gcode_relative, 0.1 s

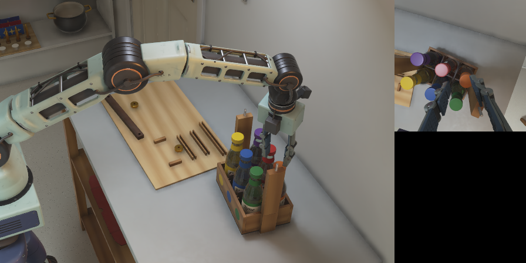R 690 -166 237, 10 7 -99, 53 -84 0, 47. Base. Camera 35 -1055 1309, 32 66 -68, 91 -41 3

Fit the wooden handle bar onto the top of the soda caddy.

G91 G1 X-10.4 Y18.9 Z3.0 A-0.1 B0.2 C2.7 S47.1
